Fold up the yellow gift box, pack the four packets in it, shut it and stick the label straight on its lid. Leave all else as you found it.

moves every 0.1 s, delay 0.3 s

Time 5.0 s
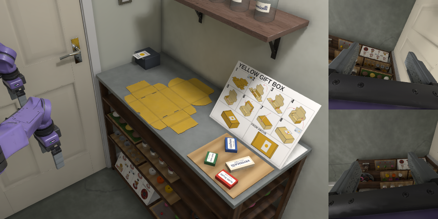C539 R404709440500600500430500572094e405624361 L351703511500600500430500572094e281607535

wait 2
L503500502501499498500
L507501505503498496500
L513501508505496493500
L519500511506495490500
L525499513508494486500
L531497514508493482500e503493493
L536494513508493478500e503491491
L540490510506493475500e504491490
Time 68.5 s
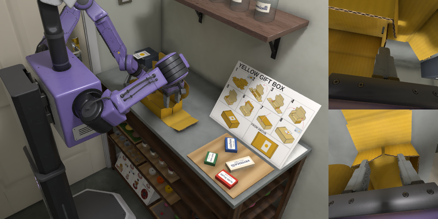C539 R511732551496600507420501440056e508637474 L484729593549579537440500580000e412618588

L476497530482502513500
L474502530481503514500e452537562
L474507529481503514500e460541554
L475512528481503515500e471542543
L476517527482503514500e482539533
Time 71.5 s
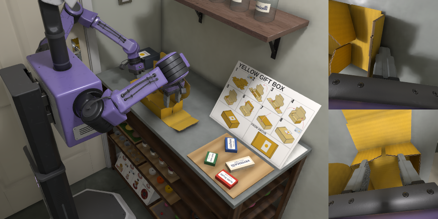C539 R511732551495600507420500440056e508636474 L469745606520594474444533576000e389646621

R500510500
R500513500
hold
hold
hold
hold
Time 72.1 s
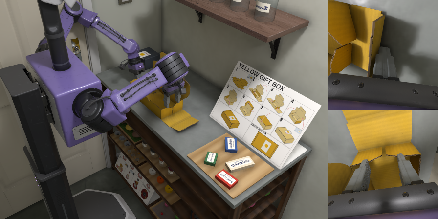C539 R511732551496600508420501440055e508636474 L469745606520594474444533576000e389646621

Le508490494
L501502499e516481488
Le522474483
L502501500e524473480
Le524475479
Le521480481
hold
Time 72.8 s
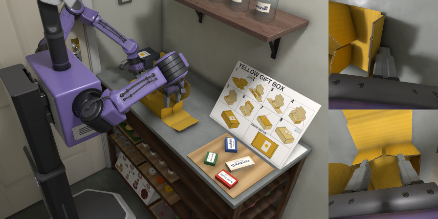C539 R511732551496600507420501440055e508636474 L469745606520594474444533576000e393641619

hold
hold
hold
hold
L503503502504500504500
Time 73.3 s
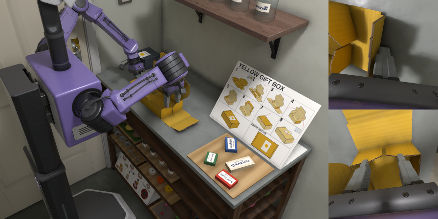C539 R511732551496600508420501440055e508636475 L469745606520594474444533576000e399634612

L503506503507500507500
L504506503507501507500
L504504501504501504500
L504501499499500500500
L503497499496500497500
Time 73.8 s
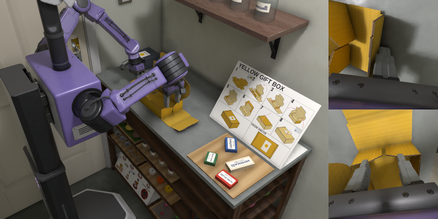C539 R511732551496600507420501440055e508636474 L469745606516596478442527577000e402633610

L504495498494500495500
L504492498493500495500
L506490496492500494500
L507487494492500494500
L509485491493500495500
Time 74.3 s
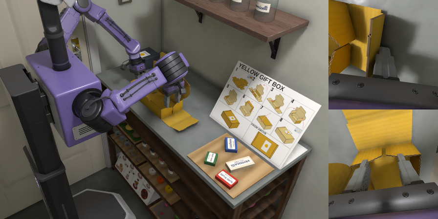C539 R511732551496600507420501440055e508636474 L470745606517596476443530577000e403633610

R501513500 L511485488493500495526
L511488488494500496500
L510493489494501496500
hold
L504503497497501499500
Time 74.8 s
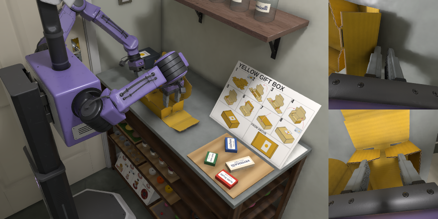C539 R510731551495600506420499439055e508637475 L471739605524591468445540573025e397634614

hold
hold
hold
L506498494499500500500
L508492490498500499500
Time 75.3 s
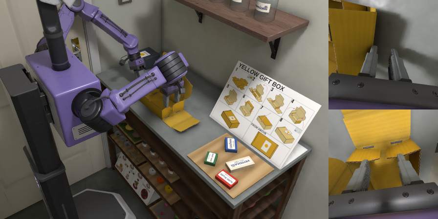C539 R511732551496600507420501440055e508637474 L472737603527589464447545571025e394635615

L512489485497500498500
L514489482496500498500
L516490481
L517491480498500499504
L517494480
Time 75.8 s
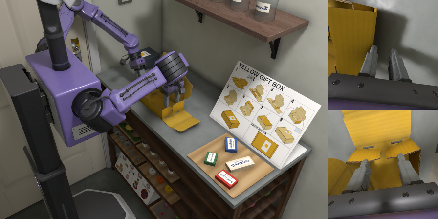C539 R511732551496600508420501440055e508636474 L474735600529588462447548570026e394635615

L516496481500500500506
L515498483502501502500
L513500487504500504500
L510501491e508501497
R503513499499500501500 Le497514510
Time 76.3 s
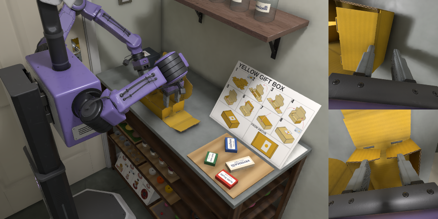C539 R511732551496600508420501440055e508636474 L480731592530587461447549569035e397633613

Le487525521
Le483530524
Le483534524
Le483538523
L505503499501500501504e491529515
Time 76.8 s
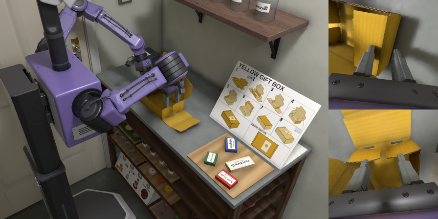C539 R511732551496600508420501440055e508636474 L482731589527589464446545571036e399634613

L508503495503500503500e505514504
L511505492507500505500e518497493
L510507494511500507500
L510508497515500508500
L509509501518500509500
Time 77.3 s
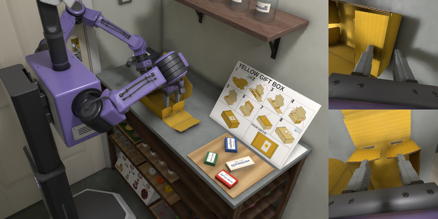C539 R511732551496600507420502440055e508636474 L483731588526590465445543572039e394646620

L510509504520500508500
L511508506521499506500
L511507508520498503500
L510507508518498501500e522484473
L509507507515498498500
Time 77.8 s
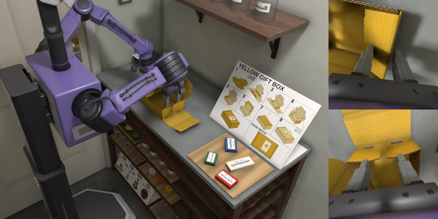C539 R511732551496600508420502440055e508636474 L486734587516598487442520579040e406638612

L508508506514499496500
L508510505513499492500
L509513506514499488500
L509515506514499484500
L509514507514500483500e523479445
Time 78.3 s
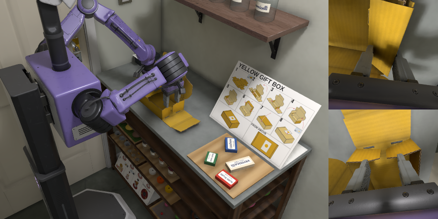C539 R511732551496600508420502440055e508636474 L489735589517598510440502580040e415631601

L506512507512501484486e522485446
L503509507510501487500e517492457
L501507506507501490482e510497474
L499507507505500494500
L500507504503500496500
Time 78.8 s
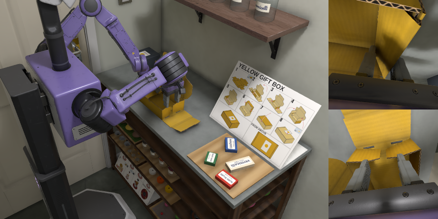C539 R511732551496600508420502440055e508636475 L491740592538588529439500580028e423623583

L500507504504500497500
L500507503504500497500
L499508502505500496500
L498508502506499494500
L499508502507499493500
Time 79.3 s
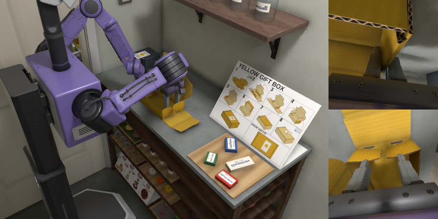C539 R511732551496600508420502440055e508636475 L490740593546582534440501580015e424623579

L499510501506500493500
L500514501504500495500
L500517501502500497500e505518517
L500519502e505520519
L500520502e504519518
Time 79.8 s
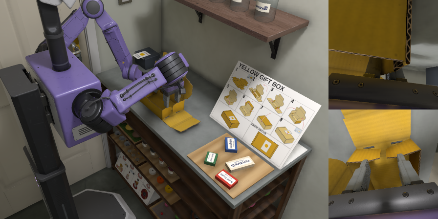C539 R511732551496600508420502440055e508636474 L490741593554574541440500580015e425626583

Le504516514
L501512502501501499500
L501505502
L501501502
hold
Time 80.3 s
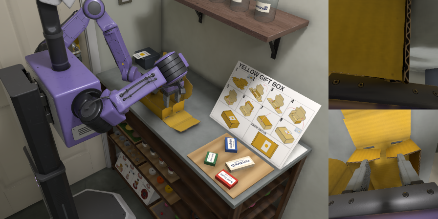C539 R511732551496600508420502440055e508636475 L490743593554574541439500579014e425629588

L502500502
hold
hold
hold
R504504495
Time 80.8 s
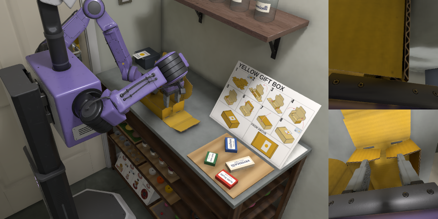C539 R511732551496600508420501440055e508636474 L490742593553574541439500579014e424628588

R506494491
R507485487499501501500
R506477486500503501500
R506477484500509501500 L501502502
R507484482499516501500e497488480
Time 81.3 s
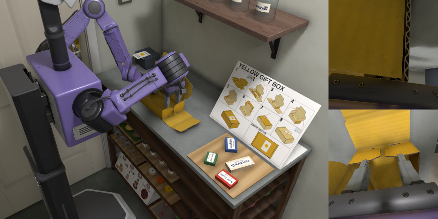C539 R512731549495600507420500440056e508636473 L490742593554574541439500579014e424628588

R510490480498522502500 L501502502
R511494479498524502500
R512495478498525502500
R512497478499525502500
R514498479499525502500
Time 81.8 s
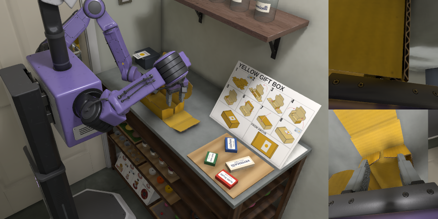C539 R515724542495600507410499456056e507631465 L490742593554574541440500580014e424628588

R516500479499525502500
R516501480498524502500
R517501480498524502500e498497488
R517501481498524502500
R517502481499525502500
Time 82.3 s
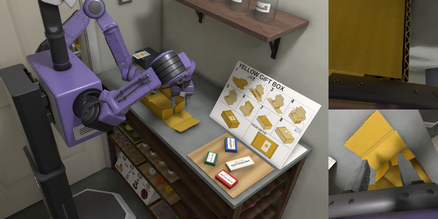C539 R520722533495600508401496490056e505627459 L490742593554574541440500580014e424628588

R517504482499525502500
R517505483499525502460
R516508484498525502460
R516509485498525502467
R515511486498524502500
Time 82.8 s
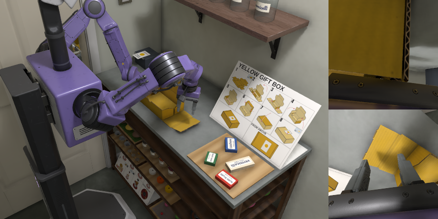C539 R527723525494600508403493524056e504626454 L490742593554574541440500580014e424628588

R515513486499524502500e502503499
R514516487499524502500e503504501
R513517488499525502500e504504503
R513519490499525502500e504504506
R512519491499523501500e504505507
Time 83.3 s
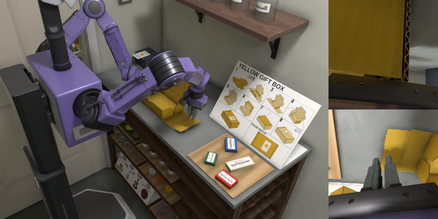C539 R533727519494600508418491556012e504625454 L490742593554574541440500580014e424628588

R508514494499516501500
hold
hold
hold
hold
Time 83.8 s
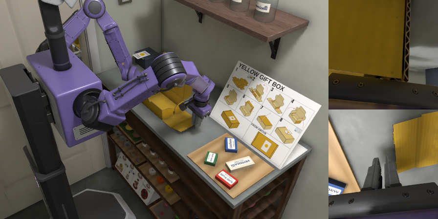C539 R538734515494599508439490579012e505627455 L490742593554574541440500580014e424628588

hold
hold
R500501501
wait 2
R498517503
R497532506
R495538508
R494532510
R492520511500499500500
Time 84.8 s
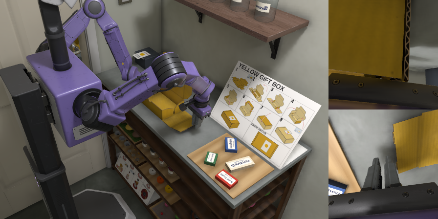C539 R538735515494599508440490579012e506628456 L490742593554574541440500580014e424628588

R491509511
R492497510
R493489510
R492481511
R490477513
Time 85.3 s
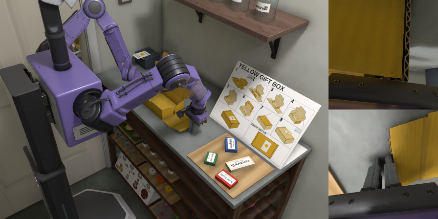C539 R536747518494600508439490579012e508633463 L490742593554574541440500580014e424628588

R487472517
R486474519501500501500
R490493514505500505500e504504490
R495516508511500509500e519523479
R496526506515500512500e526535471
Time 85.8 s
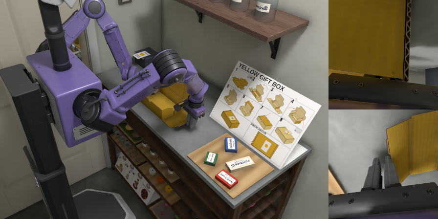C539 R533739522494599508440490579011e505628464 L490742593554574541440500580014e424628588

R494523509517500513500e524537469
R491515513516500512500e520536471
R488511515515500512500e516533476
R488507515513500511500
R489504514510500509515
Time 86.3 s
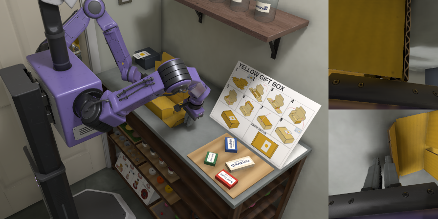C539 R530742526483596522442472576011e511635457 L490742594554574541440500580014e424628588

R489497514506500506500
R487488517
R490480514
R489478514
R491485512
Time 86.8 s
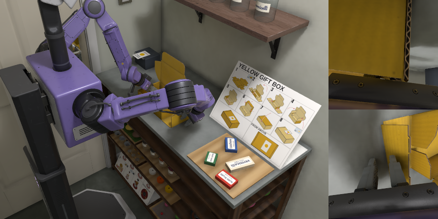C539 R526742531470587538447452569026e515645448 L490742594554573541440500580014e424628588

hold
R498497504
hold
hold
hold
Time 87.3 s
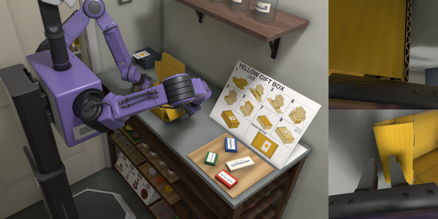C539 R522735536470587539447451569026e513641450 L490742594554573541440500580014e424628588

R498499502500500500510
R496498503
R496498503e503508492
Re506518485
R499500501e508526480
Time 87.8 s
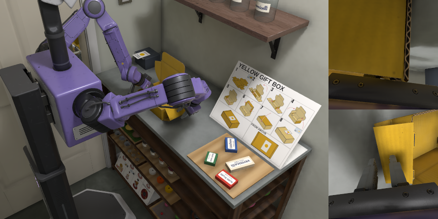C539 R522735536470587539447450569036e513641450 L490742594554573541440500580014e424628588

Re508530480
Re507531480
R501501501500500500504e506530483
R498499504e504520491
R495497508e502508500
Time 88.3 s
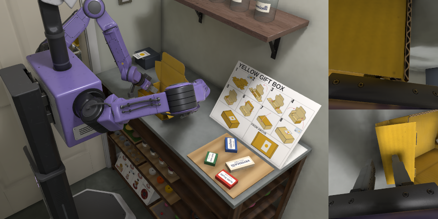C539 R521734537470587539447450569036e515647445 L490742594554573541440500580014e424628588

R492496512e501498507
R489496516
R488497518
R487498518
R487498518498500499500
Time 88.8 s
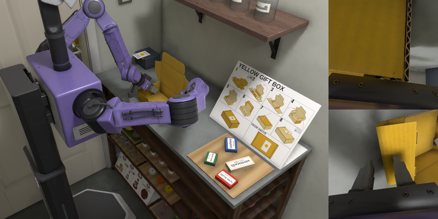C539 R520733538470587540447450569040e517654442 L490742594554573541440500580014e424628588

R488498517496500497500
R487499518494500495500
R488501517492500494500
R491503514491500492500
R496506510489500490500
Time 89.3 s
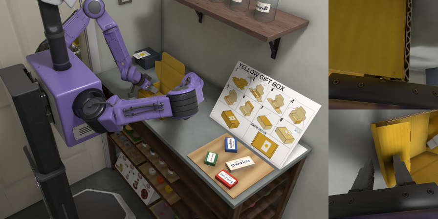C539 R514732545471588538447452570040e517651448 L490742594554573541440500580014e424628588

R501508508488501487500e488479535
R504508507487501484500e485479538
R507507507488501482500
R509506507489501481500
R510506507493502482500
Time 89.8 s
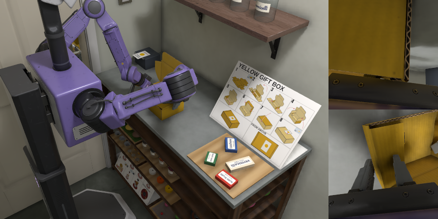C539 R511733550482595526442468575040e514643462 L490742594554573541440500580014e424628588

R510506506496502483500
R508507505500501485500
R507508504502501485500
R507511505506501484500e480484520
R507512505510501482500e474481523
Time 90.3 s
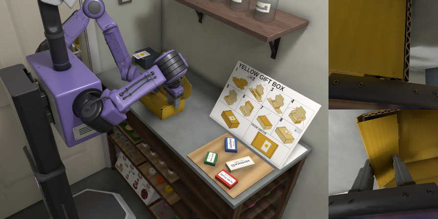C539 R514735553506599513439493579040e507635476 L490742594554573541440500580014e424628588

R507513505512500482500e466480528
R506512504513500483490e461482533
R507510502511500485486e466488529
R506507500510500489478e477494521
R505508499507500492500e490500512
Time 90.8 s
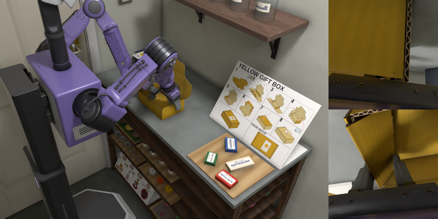C539 R517739555530593522440501580040e497627485 L490742594554573541440500580014e424628588

R502508499504500495500
R502508499502500495500
R502508498502500495500
R501508498503500495500
R500508498504500494500
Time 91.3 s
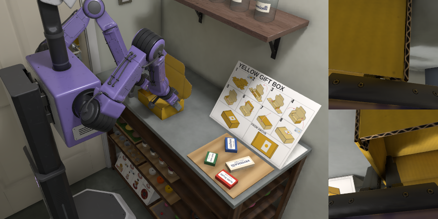C539 R519740554543583534439499579015e489623491 L490742594554573541440500580014e424628588

R499509497505500493500
R499509498505500492500
R499512498505500493500
R499516499
R500518499502500498507
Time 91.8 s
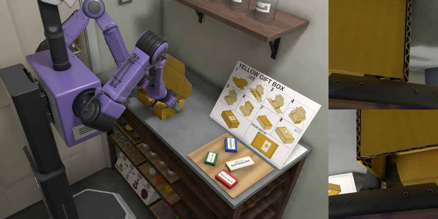C539 R519740554550577539439500579015e492626490 L490742594554573541440500580014e424628588

R500520499
R500519499
R501515500
R501508500502500497500
R501502500
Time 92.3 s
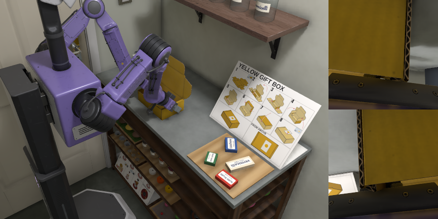C539 R519742554554574541440500580014e495629490 L490742594554573541440500580014e424628588

R501501500
hold
hold
hold
R501498501502500497516 L501500499501500499516
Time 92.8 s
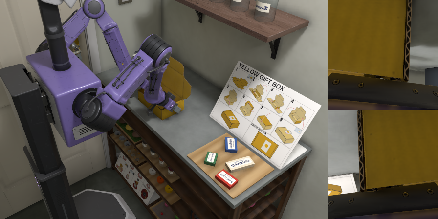C539 R519743553553574540440500580014e495629490 L490742594554573541440500580014e424628588

R501496501e499499500 L500498498
R501496501e499499500 L500497498
R500495500501500498500e498497499 L499496497
R497487497500500500500e493488494 L497487496499499501500
R494476495498500503500e485477489 L493476495498499503500
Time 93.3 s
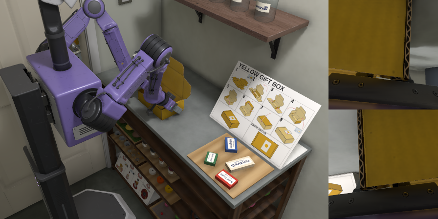C539 R519742553554574541440500580030e495629490 L490742594555573541440500580030e424628588

R491466492496500505500 L490466493496499505500
R490462487495500506538 L489461493496500506510
R496464479495501507500 L489463495496503509500
R505470469495502508500 L492467498496507512500
R517478457494504510500 L495472501496510514500
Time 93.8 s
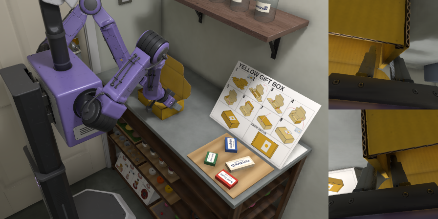C539 R518736552553575540440500580030e490622487 L488736592552575540439500580030e419622585

R526483448494505511500 L498475503496513515500
R532488443494506511500e498487459 L498476505497515516500
R536492443495506511500e518498445 L497477507497516517500
R538498443494506511500e534511433 L495479508496516518500
R541503442494506512500e540522428 L495479507496516519500
